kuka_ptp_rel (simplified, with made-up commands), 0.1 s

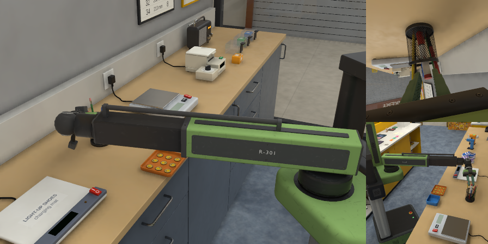R joints 33 244 -68 -84 83, 588 -626 133, -41 -83 -37, 91 -41 -7, 27. Torso joints 627. Camera 748 723 785, -32 -83 -46, -93 36 0

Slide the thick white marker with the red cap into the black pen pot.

PTP_REL {A1 -1.41, A2 -1.0, A3 -3.14, A4 -1.37, A5 0.35}
